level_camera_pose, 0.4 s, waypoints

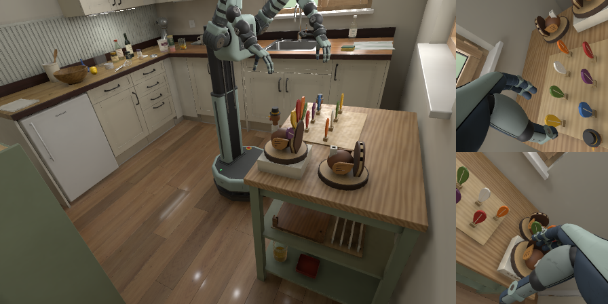R 125 345 1196, 0 100 0, 75 0 -66, 81, tips 13 -10 103, 18 89 104, 3 90 105, -11 90 102. L 459 383 1401, 0 100 1, -28 -1 96, 57, tips 13 -5 105, 20 -74 105, 5 -74 105, -8 -33 55. Base. Camera 699, -6 55 83, 99 11 0
R531586549500600500575500434081t500500500i500500500m500500500r500500500 L615596600500600501472499596057t500500500i500500500m500500500r500500500 B500500500

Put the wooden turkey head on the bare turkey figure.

L619630606500600500518500598059t500501500i500499500
